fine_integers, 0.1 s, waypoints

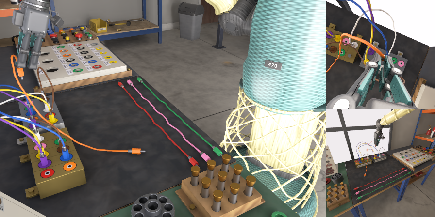R 852 -458 233, 35 -9 -93, -27 -96 -1, 8. Base. Camera 1183 323 531, -66 -56 -51, -65 76 0
85153,-45803,23347,30155,-4137,5716,810,0,0,0

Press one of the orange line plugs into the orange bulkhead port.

85345,-45428,18005,30016,-4321,5830,0,-10,2,-7
